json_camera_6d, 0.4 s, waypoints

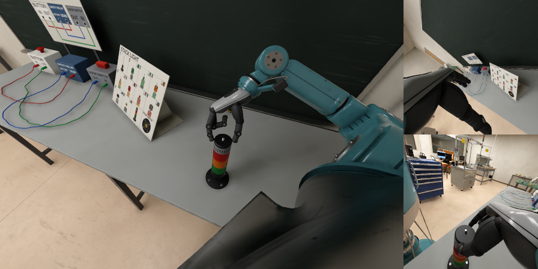R 59 8 456, -3 95 32, -100 -5 4, 33, tips 16 13 125, 15 77 126, 6 45 64. L -153 -252 60, -7 59 81, 61 67 -43, 96, tips 15 12 123, 21 -106 124, 4 -106 125. Base. Camera 579, 0 -66 -75
{"right": {"position": [0.059, 0.008, 0.456], "rotation": [-0.054, 0.315, -0.948, -0.998, -0.048, 0.041], "gripper": 0.033, "thumb": [0.016, 0.013, 0.125], "index": [0.015, 0.077, 0.126], "middle": [0.006, 0.045, 0.064]}, "left": {"position": [-0.153, -0.252, 0.060], "rotation": [0.790, -0.461, 0.405, 0.609, 0.666, -0.431], "gripper": 0.096, "thumb": [0.015, 0.012, 0.123], "index": [0.021, -0.106, 0.124], "middle": [0.004, -0.106, 0.125]}, "base": [0.000, 0.000, 0.000]}

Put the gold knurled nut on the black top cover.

{"right": {"position": [0.067, -0.045, 0.492], "rotation": [-0.085, 0.338, -0.937, -0.995, -0.076, 0.063], "gripper": 0.044, "thumb": [0.015, 0.006, 0.125], "index": [0.015, 0.086, 0.126], "middle": [0.006, 0.045, 0.070]}, "left": {"position": [-0.153, -0.252, 0.060], "rotation": [0.790, -0.461, 0.405, 0.609, 0.666, -0.431], "gripper": 0.096, "thumb": [0.015, 0.012, 0.123], "index": [0.021, -0.106, 0.124], "middle": [0.004, -0.106, 0.125]}, "base": [0.000, 0.000, 0.000]}
